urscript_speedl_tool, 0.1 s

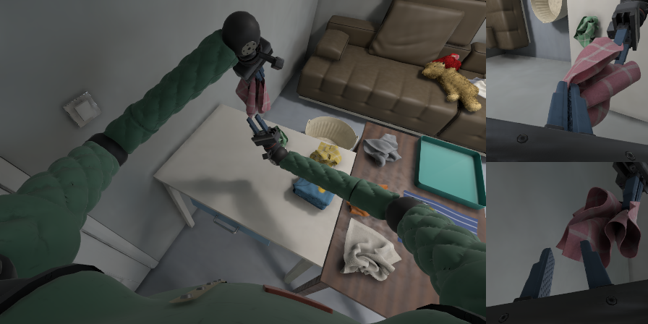R 42 583 638, -55 -79 27, 71 -62 -35, 34. L 54 389 628, 28 81 52, -64 56 -53, 2. Base. Head 6 53. Camera 1689, 0 81 59, 100 0 0

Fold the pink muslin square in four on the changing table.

speedl(in_tool([-0.005, 0.026, 0.030, 0.00, 0.00, 0.00]), a=5) # right
rq_move(177) # right
speedl(in_tool([0.000, 0.000, 0.000, 0.00, 0.00, 0.00]), a=5) # left
rq_move(255) # left
set_base([0.000, 0.000, 0.00])
set_head([0.00, 0.00])
